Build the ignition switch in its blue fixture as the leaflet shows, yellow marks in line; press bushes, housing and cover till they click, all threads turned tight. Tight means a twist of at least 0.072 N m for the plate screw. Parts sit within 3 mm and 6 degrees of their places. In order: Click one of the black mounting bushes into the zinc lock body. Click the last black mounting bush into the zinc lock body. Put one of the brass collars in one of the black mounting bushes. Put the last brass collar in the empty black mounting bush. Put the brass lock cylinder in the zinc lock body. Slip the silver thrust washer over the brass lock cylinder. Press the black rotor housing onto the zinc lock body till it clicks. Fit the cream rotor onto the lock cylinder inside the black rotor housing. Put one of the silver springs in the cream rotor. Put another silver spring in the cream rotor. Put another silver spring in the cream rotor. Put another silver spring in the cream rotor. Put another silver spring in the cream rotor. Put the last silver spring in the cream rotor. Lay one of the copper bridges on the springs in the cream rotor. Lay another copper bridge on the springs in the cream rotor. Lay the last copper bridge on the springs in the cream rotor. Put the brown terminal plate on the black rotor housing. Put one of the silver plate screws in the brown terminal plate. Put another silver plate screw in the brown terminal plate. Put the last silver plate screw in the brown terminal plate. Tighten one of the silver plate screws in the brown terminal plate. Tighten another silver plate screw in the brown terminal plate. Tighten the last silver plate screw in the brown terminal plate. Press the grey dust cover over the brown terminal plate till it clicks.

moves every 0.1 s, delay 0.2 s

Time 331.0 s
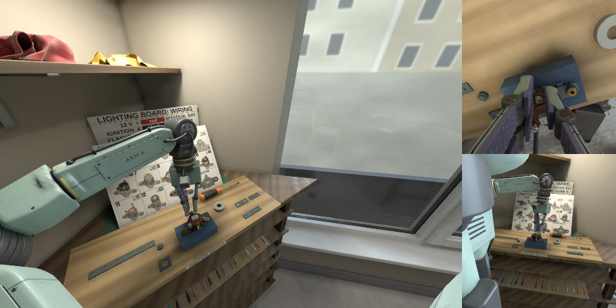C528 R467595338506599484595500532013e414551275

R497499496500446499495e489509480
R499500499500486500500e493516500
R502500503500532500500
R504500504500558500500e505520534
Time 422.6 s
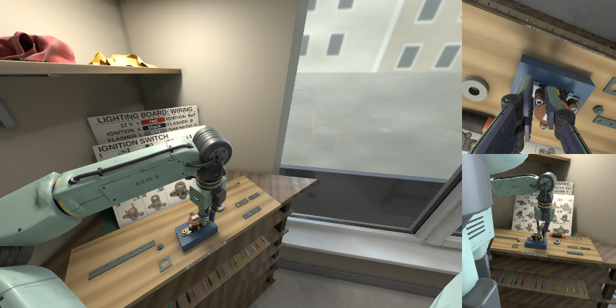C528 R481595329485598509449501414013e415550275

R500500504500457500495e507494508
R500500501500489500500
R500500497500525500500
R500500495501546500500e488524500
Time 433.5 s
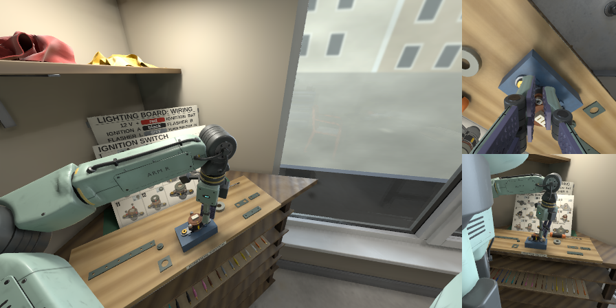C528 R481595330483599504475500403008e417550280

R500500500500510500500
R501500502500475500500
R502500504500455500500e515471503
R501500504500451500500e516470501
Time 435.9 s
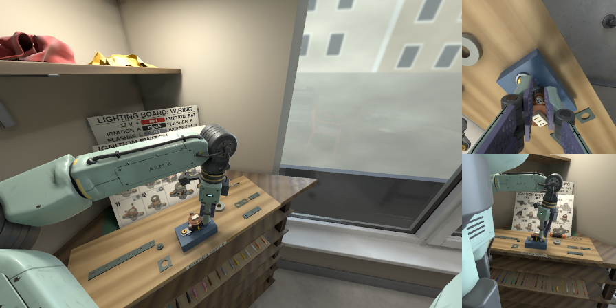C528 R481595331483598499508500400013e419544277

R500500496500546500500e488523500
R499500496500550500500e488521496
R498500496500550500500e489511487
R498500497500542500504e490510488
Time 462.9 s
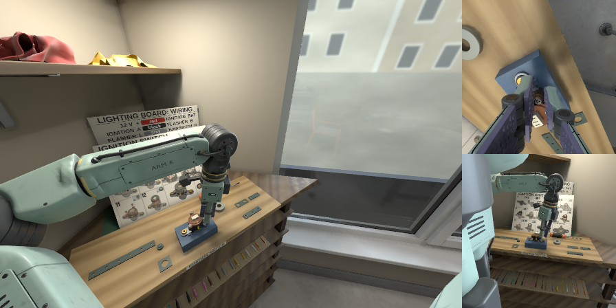C528 R481595330482598498511500401010e419544279

hold
hold
R500500500500504500500
R500500499500512500500
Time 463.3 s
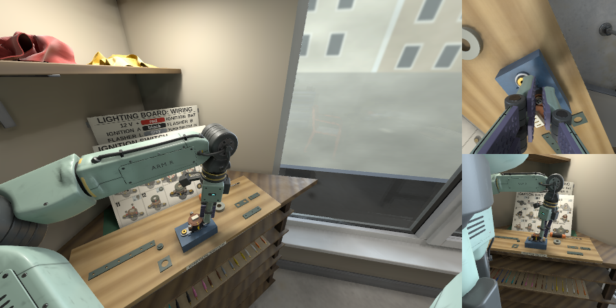C528 R481595330482598498511500401007e419544279

R500501498500519500500e495508498
R499501498500521500500
R499501498500520500500
R499501498500520500500
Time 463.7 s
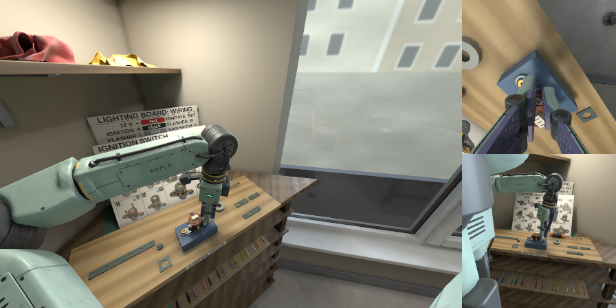C528 R481595330482598502492500400007e418546279

R498502499499520500500
R498502499499521500500e494511498
R499502499500516500500
R499502499500508500500
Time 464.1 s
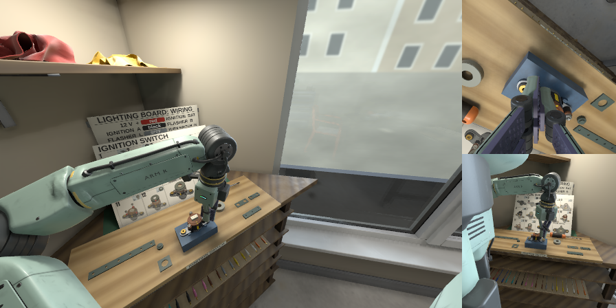C528 R481594329484598506464500407000e416551279

hold
hold
R499500500500500500510
R500498500500500500506
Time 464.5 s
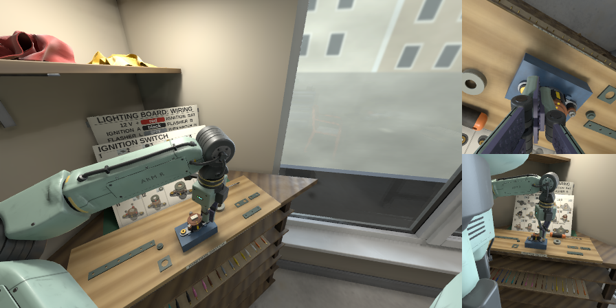C528 R481594329484598508454500411000e415553278

hold
R500500500500497500500
R500502501500483500500
R501503503500468500500e507483501
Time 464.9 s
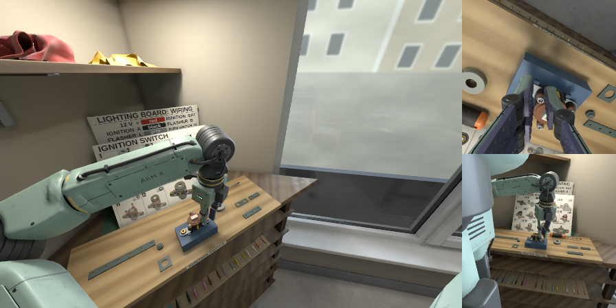C528 R481594329484598508455500411012e415552278

R501502504499461500500
R500500504500461500500e510479500
R500500502500475500500e506487498
hold
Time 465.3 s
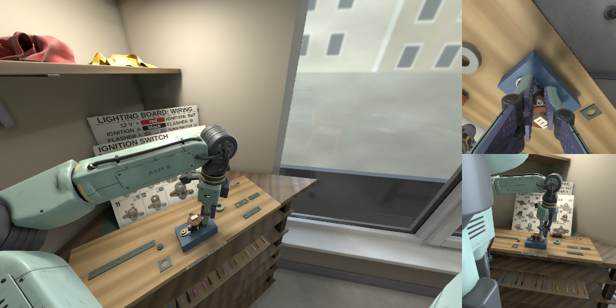C528 R481595330482598500495500400012e418547279

hold
hold
R500500500500500500488
hold
hold
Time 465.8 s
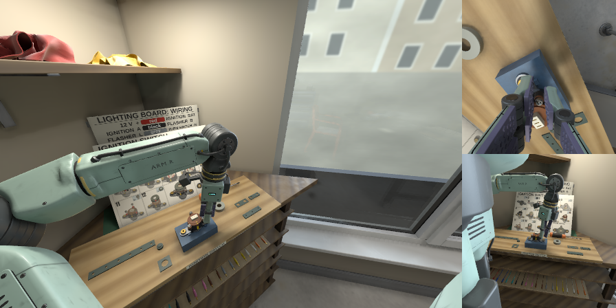C528 R481595330482598498511500401012e419544279

hold
hold
hold
R500500500500502500500
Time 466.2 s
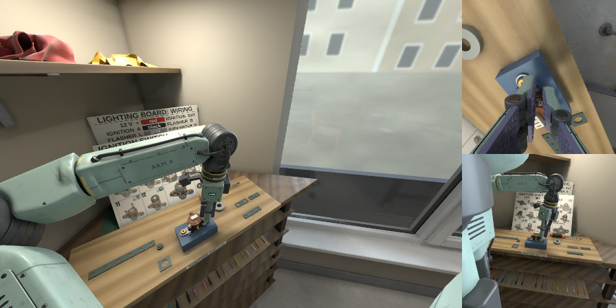C528 R481595330482598498511500401007e419544279

R500500499500508500500
R500500498500516500500
R499501498500519500500
R499501498500520500500e494510499
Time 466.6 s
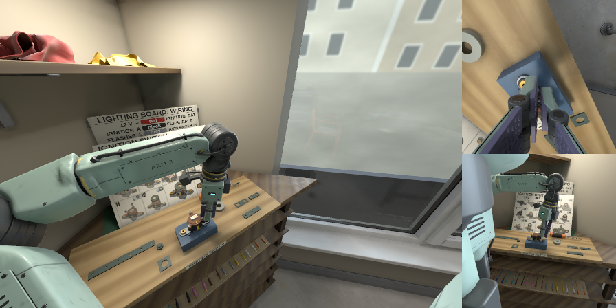C528 R481594330482598499506500400000e419544279

R499502498500521500500
R499502498500522500500
R499501498499521500500
R498501498499519500500e495510498
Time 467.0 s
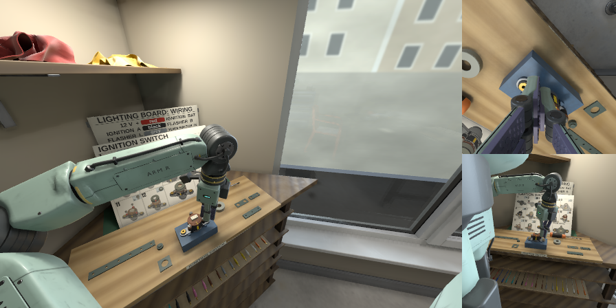C528 R481595330483598504478501402000e417549279

R499502499500512500500
hold
hold
hold
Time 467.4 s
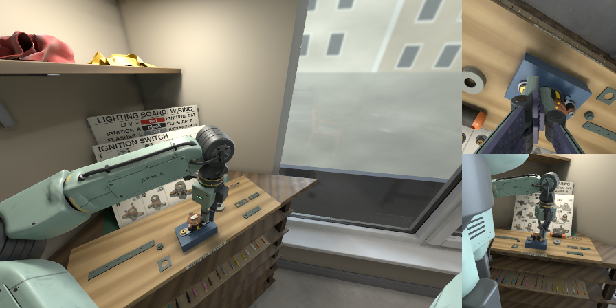C528 R481594329485598508455500411000e415553278

hold
R500500500
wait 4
R499499500500500500513
R497498500500497500500
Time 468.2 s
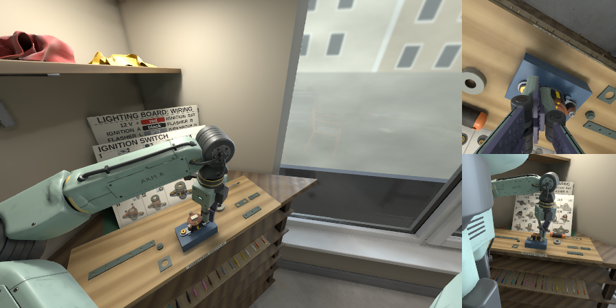C528 R481594329485598508454500411000e415553278

R498498501500484500500
R500499502500470500500
R501500503500461500500e510478500
R500501503500462500500
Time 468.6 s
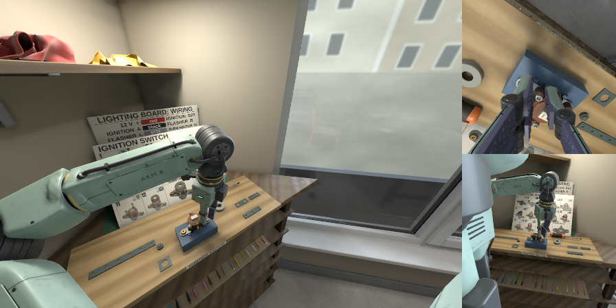C528 R481594329484598506467500405013e415552278

R500502502500475500500
R500503501
hold
R500502500
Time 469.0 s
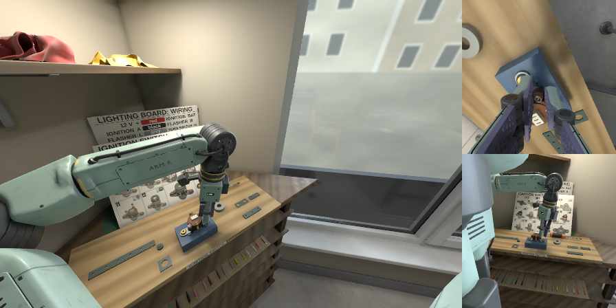C528 R481594330482598498510500401013e419545278

R500501500
hold
hold
hold
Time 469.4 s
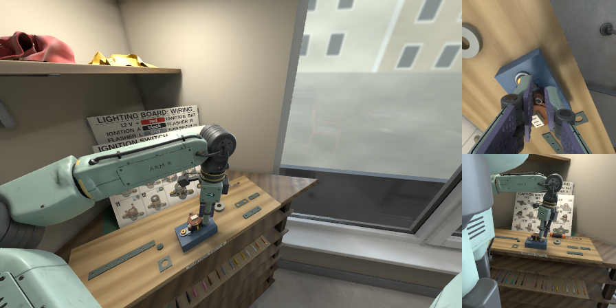C528 R481595330483598499510500401013e419545278

hold
R499500501500499500487
hold
R500500500500500500500
hold
R500500500
hold
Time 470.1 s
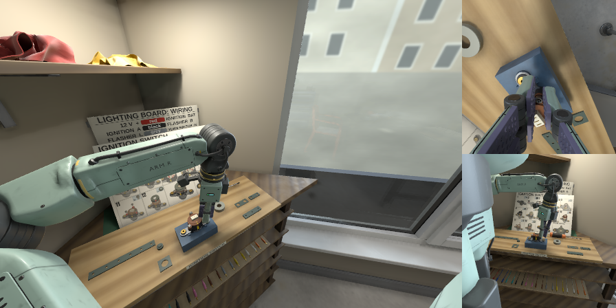C528 R480595330483598498511500401008e419545278

R500500500500501500500
R500500500500508500500e499501498
R500500499500516500500
R500500499501520500500
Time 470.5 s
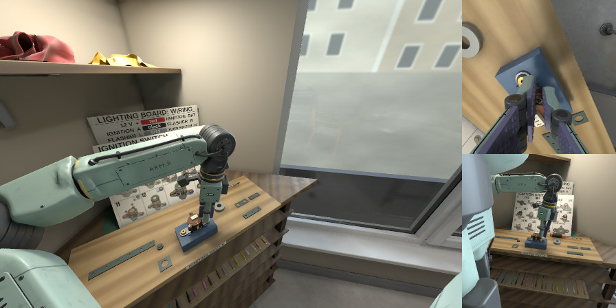C528 R480595330483598499509500400008e419545278

R500500498500520500500
R500500499500515500500
R500500501500495500500
hold
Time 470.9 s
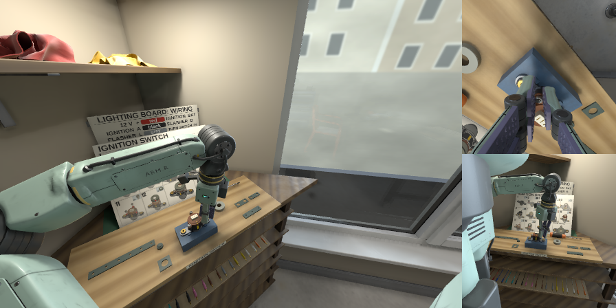C528 R480595330483598503483500401008e417548278

hold
R500500500
hold
R500500500500503500500
R500500499500510500500e498503498
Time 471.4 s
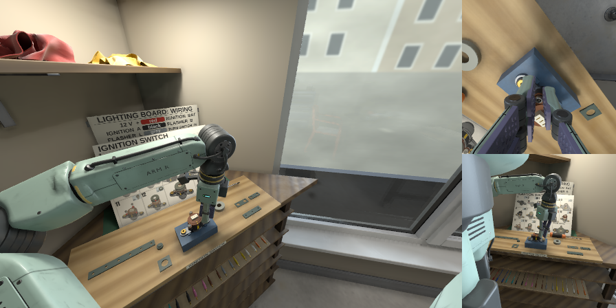C528 R480595330483598502490501400008e417548278

R500500498500516500500
R500500498500519500500
R499500499500520500500
R499500499500520500500
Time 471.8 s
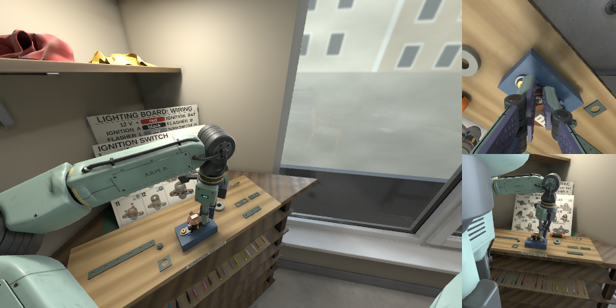C528 R480594330483598504479501402008e416549278

R500500499500517500500e495508498
R500500499500510500500
R500500500500503500510
R500500500500500500505
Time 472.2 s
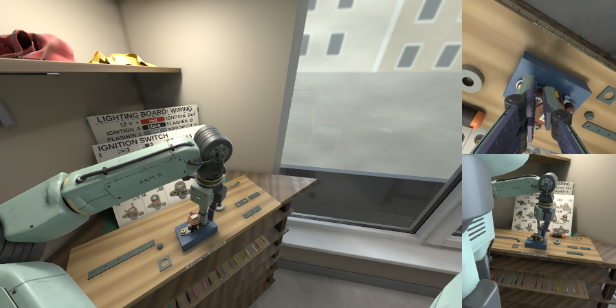C528 R480594329485599509454501411008e414554278

hold
hold
hold
hold
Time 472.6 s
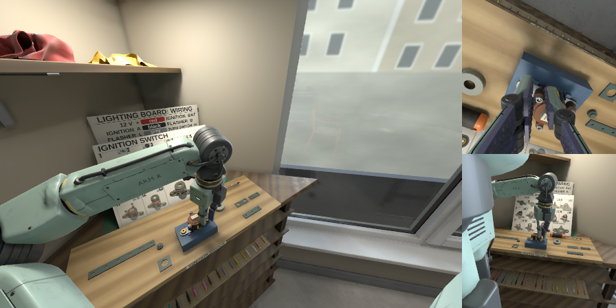C528 R480595329485598509451501413013e414554278

hold
R500492500
R500484501500500500540
R502483507500501499540
R505489517499502497540
R509495534497504495539
R513500548495505493500e517506534
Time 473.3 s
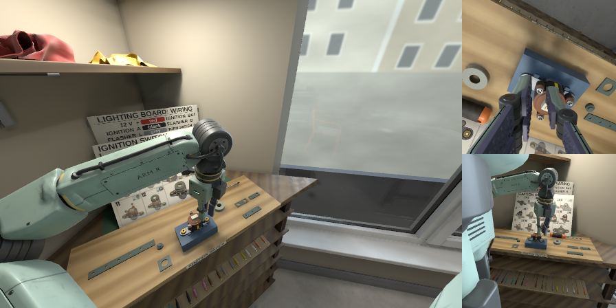C528 R480590330486599509451501413019e415552278

R515508555494505492500e520507536
R514516551495505493500e520500528
R509525535497504495500e512503517
R505530519e502510508
